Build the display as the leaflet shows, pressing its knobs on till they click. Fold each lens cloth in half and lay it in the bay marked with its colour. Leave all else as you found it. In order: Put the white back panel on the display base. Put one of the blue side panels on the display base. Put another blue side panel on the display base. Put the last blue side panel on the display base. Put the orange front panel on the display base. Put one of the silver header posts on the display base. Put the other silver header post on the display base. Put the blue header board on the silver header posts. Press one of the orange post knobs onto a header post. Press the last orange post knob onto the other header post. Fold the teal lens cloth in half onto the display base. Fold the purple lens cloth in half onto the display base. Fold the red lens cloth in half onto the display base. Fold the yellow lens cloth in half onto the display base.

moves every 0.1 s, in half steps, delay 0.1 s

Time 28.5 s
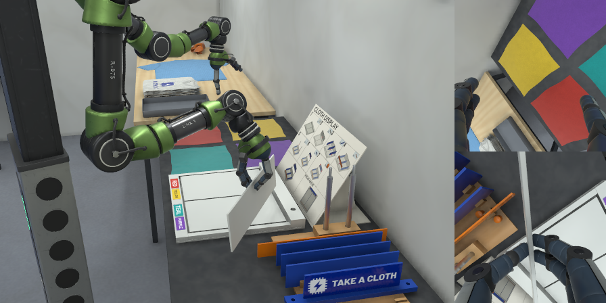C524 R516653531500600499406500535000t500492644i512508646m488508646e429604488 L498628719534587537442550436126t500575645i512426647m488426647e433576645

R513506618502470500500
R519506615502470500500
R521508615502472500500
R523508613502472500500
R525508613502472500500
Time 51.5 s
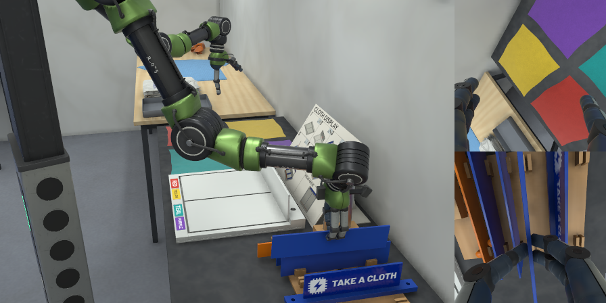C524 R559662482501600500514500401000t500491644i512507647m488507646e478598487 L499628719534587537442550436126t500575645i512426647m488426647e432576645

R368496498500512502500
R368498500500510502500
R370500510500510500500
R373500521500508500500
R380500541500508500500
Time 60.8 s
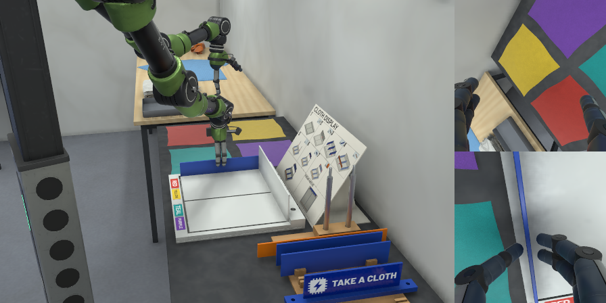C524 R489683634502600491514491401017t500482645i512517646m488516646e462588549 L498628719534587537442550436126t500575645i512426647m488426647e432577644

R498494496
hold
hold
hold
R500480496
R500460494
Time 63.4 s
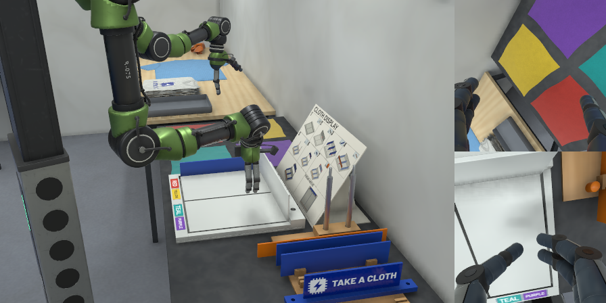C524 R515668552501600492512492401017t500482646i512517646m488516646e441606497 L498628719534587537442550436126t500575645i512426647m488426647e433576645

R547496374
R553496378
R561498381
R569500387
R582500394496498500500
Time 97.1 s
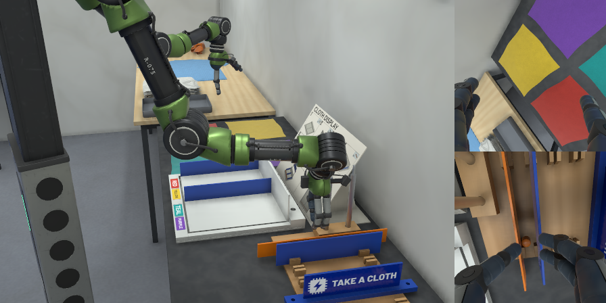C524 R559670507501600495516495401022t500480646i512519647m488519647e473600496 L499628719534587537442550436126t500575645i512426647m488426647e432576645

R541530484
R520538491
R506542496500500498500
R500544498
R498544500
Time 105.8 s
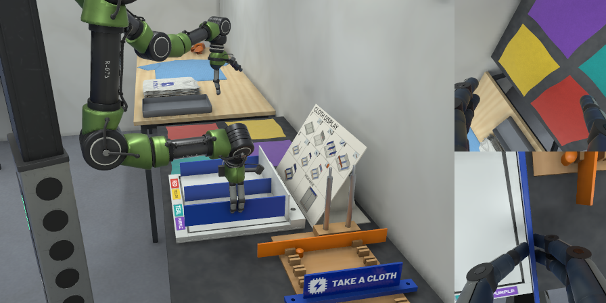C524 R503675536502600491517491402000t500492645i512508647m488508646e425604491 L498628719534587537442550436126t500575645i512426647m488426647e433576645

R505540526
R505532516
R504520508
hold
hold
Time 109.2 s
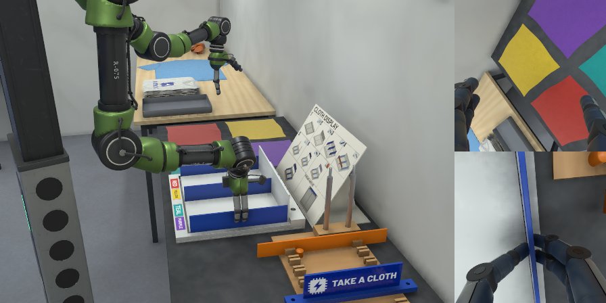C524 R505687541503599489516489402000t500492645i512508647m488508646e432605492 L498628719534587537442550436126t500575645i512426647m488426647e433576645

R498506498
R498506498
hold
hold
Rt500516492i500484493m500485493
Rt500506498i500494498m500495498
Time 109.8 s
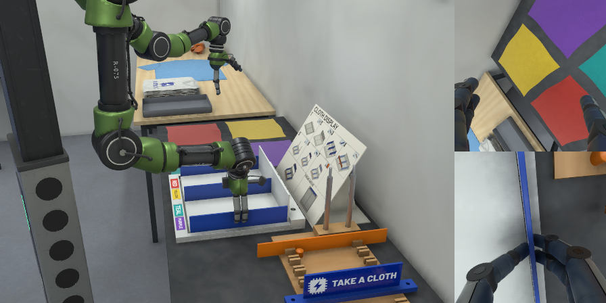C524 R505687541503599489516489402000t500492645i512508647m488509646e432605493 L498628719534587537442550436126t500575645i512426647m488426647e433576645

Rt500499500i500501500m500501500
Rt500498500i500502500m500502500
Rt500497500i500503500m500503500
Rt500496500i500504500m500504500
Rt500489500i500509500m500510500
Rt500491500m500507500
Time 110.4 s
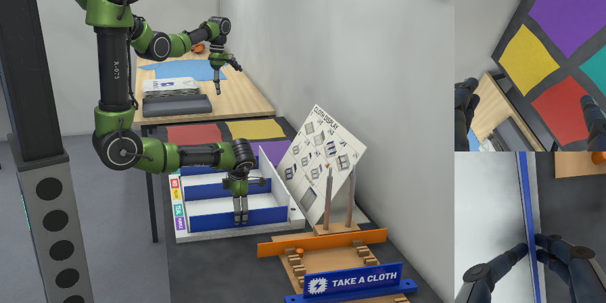C524 R505688541503599489516489402007t500488646i512512647m488513646e432605493 L499628719534587537442550436126t500575645i512426647m488426647e433576645

Ri500505500
hold
R500498498
hold
R500496498
hold
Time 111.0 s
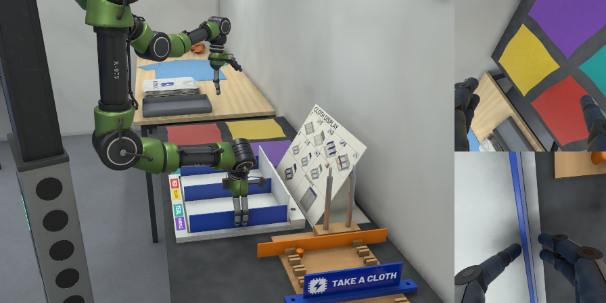C524 R505688541503599489516489402021t500480646i512519647m488519646e432605493 L498628719534587537442550436126t500575645i512426647m488426647e433576645

R498496498
hold
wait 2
R500482498
R500462498
R498434498
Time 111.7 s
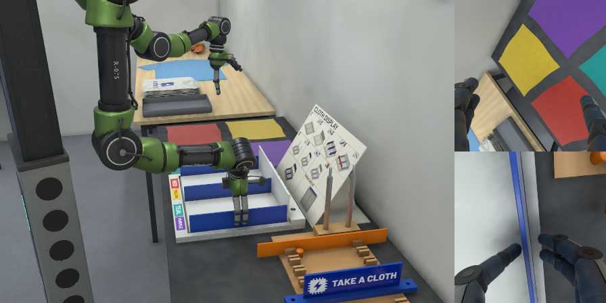C524 R505687541503599489516489402021t500480646i512519647m488519646e432605492 L498628719534587537442550436126t500575645i512426647m488426647e433576645

R500418496500498498500
R509424488496488492500
R521444475491478486500
R531468467489468482500
R536480462487464479500
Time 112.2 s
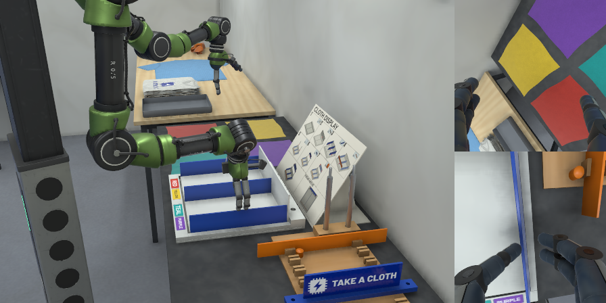C524 R507673539508599488520487403021t500480646i512519647m488519646e429605491 L498628719534587537442550436126t500575645i512426647m488426647e433576645

R538486460485460479500
R538486460483458479500
R538488462483458479500
R537488464483458481500
R535488466485456483500
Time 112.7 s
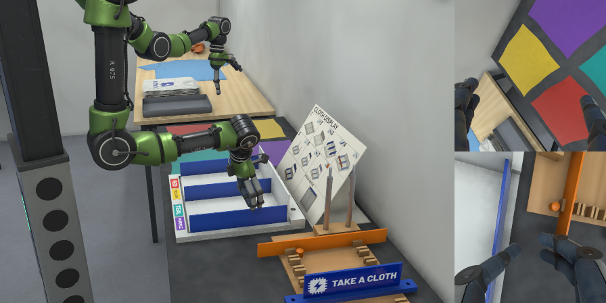C524 R515670532527595483544472414021t500480646i512519647m488519646e429605492 L498628719534587537442550436126t500575645i512426647m488426647e433576645

R533486469485456483500
R531488471483456485500
R531488471483456485500
R529488473483456487500
R527488475483456487500
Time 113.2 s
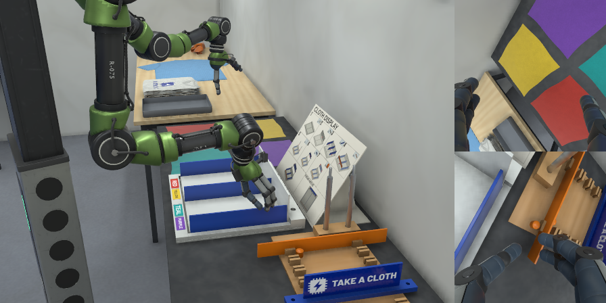C524 R523667525543589484563457436021t500480646i512519647m488519646e429605493 L498628719534587537442550436126t500575645i512426647m488426647e433576645

R525488479483454489500
R523490481483454489500
R523490483484454491500
R521490485484454491500
R520490489484454491500
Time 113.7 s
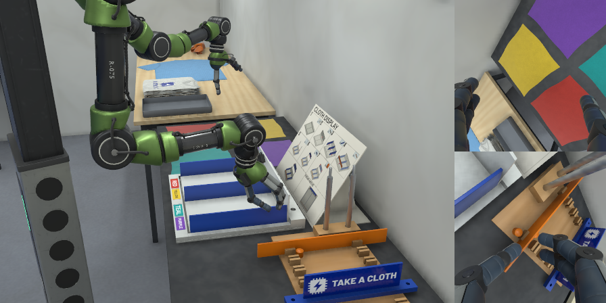C524 R529665521555583490576446465021t500480646i512519647m488519646e429605493 L498628719534587537442550436126t500575645i512426647m488426647e433576645

R518492491484454493500
R518492493484454493500
R516492495484456493500
R516494497484454493500
R514494497484456495500
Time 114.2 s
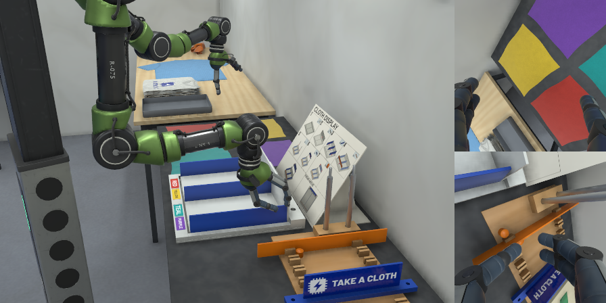C524 R533663520561579501579439498021t500480646i512519647m488519646e430605494 L498628719534587537442550436126t500575645i512426647m488426647e433576645

R510496498488468497500
R504498498494484498500
hold
hold
hold
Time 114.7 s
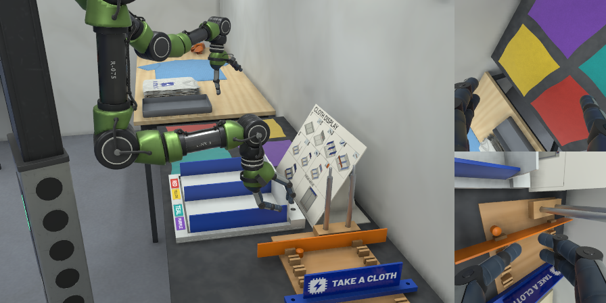C524 R535663520562578508576438518021t500480646i512519647m488519646e431605494 L498628719534587537442550436126t500575645i512426647m488426647e433576645

R504498500494486498500
R510498500490470498500
R516500501484460499500
R518500499482456499500
R518502499482454499500
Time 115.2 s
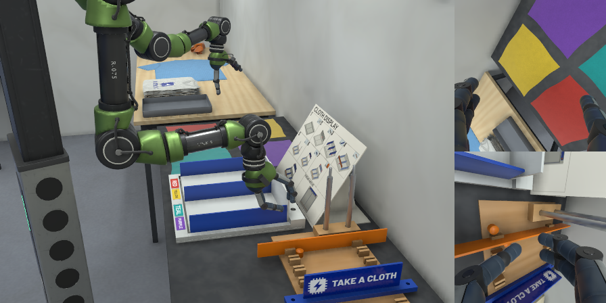C524 R537663520562578512572438531021t500480646i512519647m488519646e432605495 L498628719534587537442550436126t500575645i512426647m488426647e433576645

R516504499482454501500
R514506499480454501500
R512506497480456503500
R512506497480456503500
R512506495478456505500
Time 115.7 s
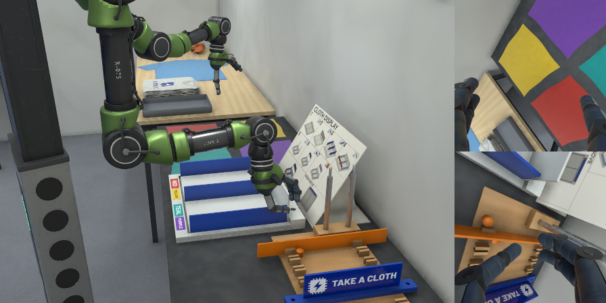C524 R540664521556580521557445561021t500480646i512519647m488519646e436605496 L498628719534587537442550436126t500575645i512426647m488426647e433576645

R512508493478456505500
R514508491478456507500
R512510491478456507500
R512510489476458509500
R511510487476458509500
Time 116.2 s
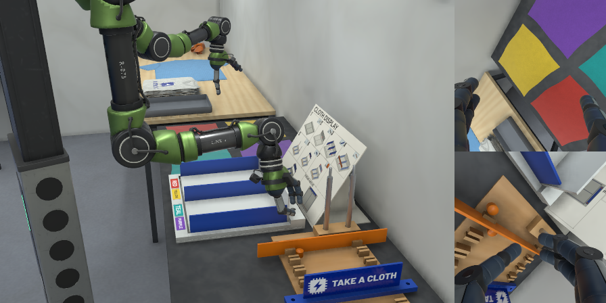C524 R543666520545586524536458583021t500480646i512519647m488519646e441606497 L498628719534587537442550436126t500575645i512426647m488426647e433576645

R513508485476458511500
R511510483476458511500
R513508483476460511500
R513510481475460513500
R517510481475460513500
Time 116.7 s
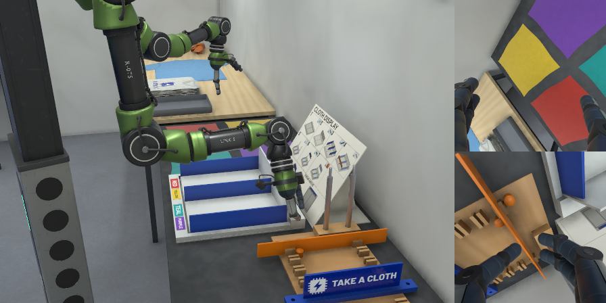C524 R545668517531593521510475596021t500480646i512519647m488519646e447605499 L498628719534587537442550436126t500575645i512426647m488426647e433576645

R523512479475460515500
R531516481477462513500
R544532488480470511500
R556546498486480507500
R552552502
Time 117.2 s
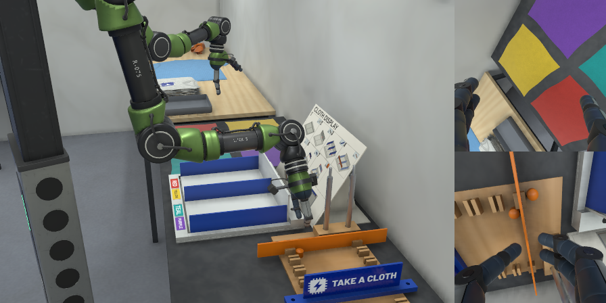C524 R551672514517598511485492598021t500480646i512519647m488519646e456604501 L498628719534587537442550436126t500575645i512426647m488426647e432576645

R540548504498500500500
R520532503
R508514502502502498500
hold
hold
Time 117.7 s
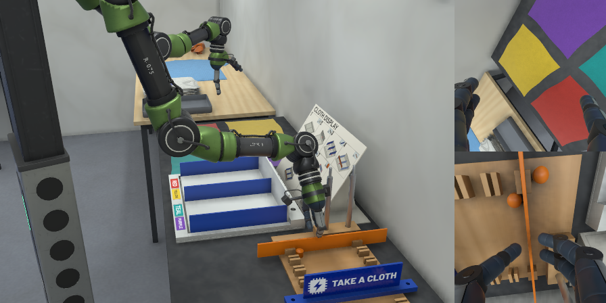C524 R559681514515598509482494598021t500480646i512519647m488519646e466602504 L499628719534587537442550436126t500575645i512426647m488426647e432576645

hold
hold
R500504498
R500510498
R498516498
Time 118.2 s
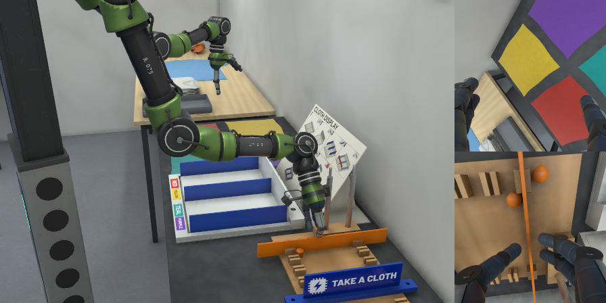C524 R559681514516598509482494598021t500480646i512519647m488519646e466602504 L498628719534587537442550436126t500575645i512426647m488426647e432576645

R498522498
R498526500
R498530500
R498530500
R498528498
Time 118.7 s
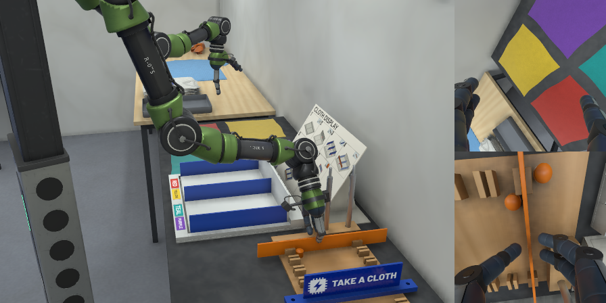C524 R559686514516598509482494598021t500480646i512519647m488519646e468602505 L498628719534587537442550436126t500575645i512426647m488426647e432576645

R498524498
R500516498
R500510498
hold
hold
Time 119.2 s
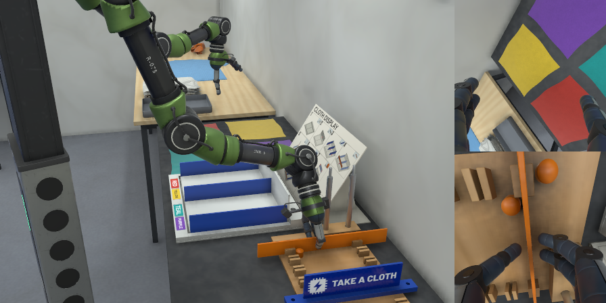C524 R559690514516598509482494598021t500480646i512519647m488519646e470601505 L499628719534587537442550436126t500575645i512426647m488426647e432576645

hold
Rt500504500i500495499m500496500
Rt500505500i500494499
Rt500505500m500496500
Rt500505500i500495500m500495500
Rt500505500i500496500m500495500
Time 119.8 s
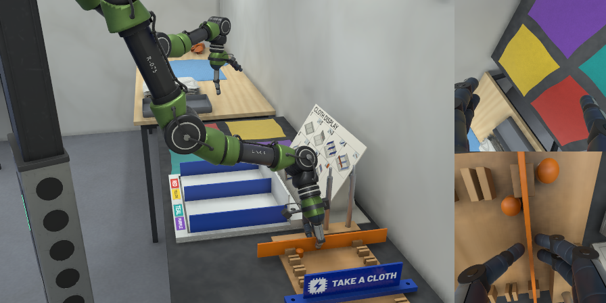C524 R559691514516598509482494598012t500485646i512513646m488515646e470601505 L498628719534587537442550436126t500575645i512426647m488426647e432576645

Rt500505500i500496500
Rt500505500i500495500m500495500
Rt500505500i500495500m500495500
Rt500501500i500501500m500495500
Rt500502499i500499499m500499499
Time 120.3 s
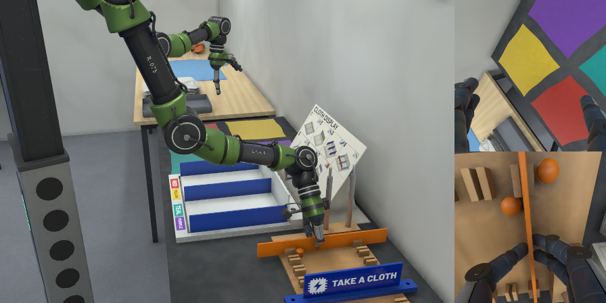C524 R559691514516598509482494598002t500490646i512509647m488509647e470601505 L498628719534587537442550436126t500575645i512426647m488426647e432576645

Rt500511495i500492497m500493497
Rt500520489i500485493m500487493
Rt500524486i500481491m500482491
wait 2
R498496500
hold
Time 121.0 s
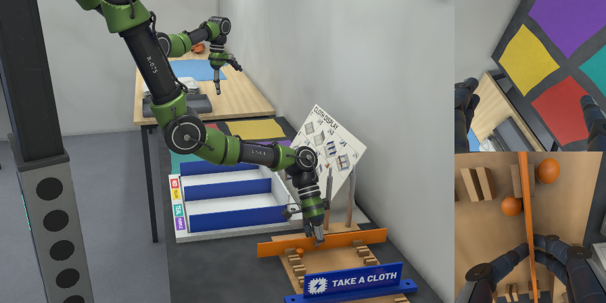C524 R559691514516598509482494598000t500492645i512508646m488508646e470601505 L499628719534587537442550436126t500575645i512426647m488426647e432576645

R498494500
R498492500
R498488500
R498486500
R498482498
R498480498
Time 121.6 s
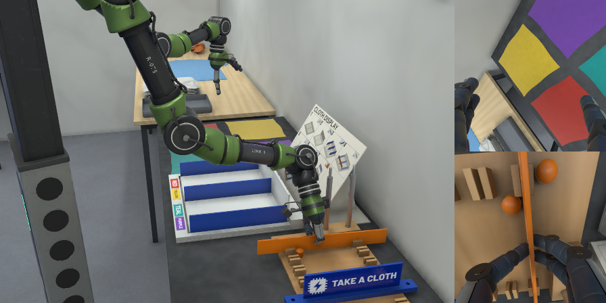C524 R559689514516598509482494598000t500492645i512508646m488508646e469601505 L499628719534587537442550436126t500575645i512426647m488426647e432576645

R498478498
R498480498
R498480498
R498482498
R498484500t500521488m500482491
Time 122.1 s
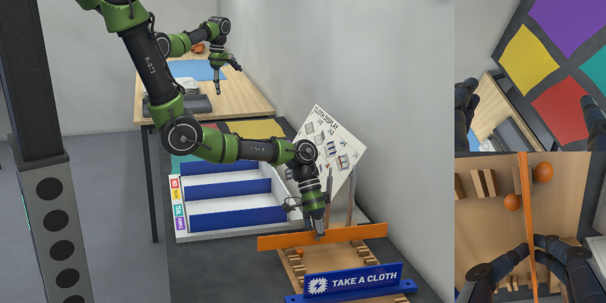C524 R559686514516598509482494598000t500492645i512508646m488509646e468602505 L498628719534587537442550436126t500575645i512426647m488426647e432576645

R498488500
hold
hold
hold
hold
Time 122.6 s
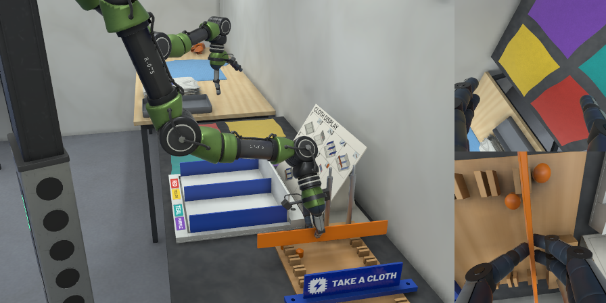C524 R559684515516598509482494598000t500492645i512508646m488508646e467602504 L498628719534587537442550436126t500575645i512426647m488426647e432576645

R490488494
R480478491
R465462485
R455450484
R443440480
R435434477
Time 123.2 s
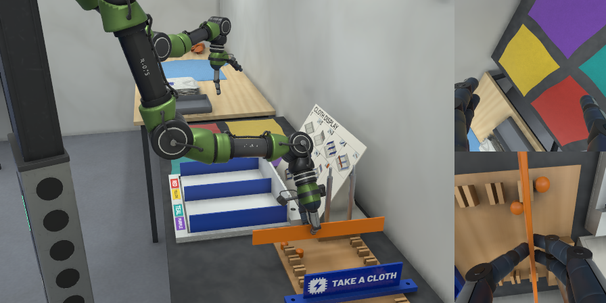C524 R554679513516598509482494598000t500492645i512508646m488508646e461604502 L499628719534587537442550436126t500575645i512426647m488426647e432576645

R427436475
R423440475
R417450476
R411458476500498500500
R407466476
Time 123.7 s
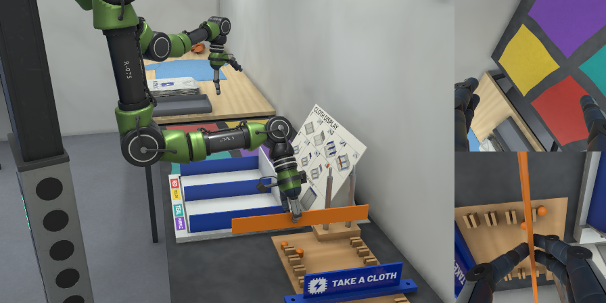C524 R540666508516598509482494598000t500492645i512508646m488508646e444606498 L498628719534587537442550436126t500575645i512426647m488426647e432576645

R405470478500496500500
R403474480500496500500
R403476484500492500500
R410478502500484500500
R421482521500474500500
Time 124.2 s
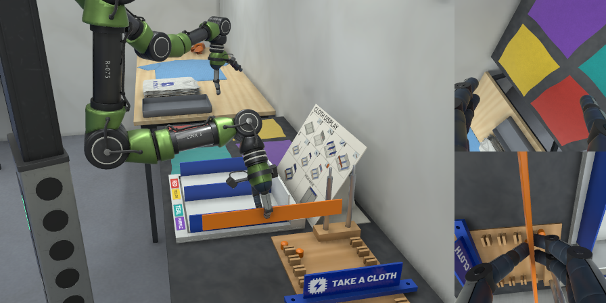C524 R520660504516598509479494598000t500492645i512508646m488508646e424604492 L498628719534587537442550436126t500575645i512426647m488426647e433576645

R440488539500466500500
R458494550500462500500
R470496555500460500500
R477498559502460500500
R481498559502460500500
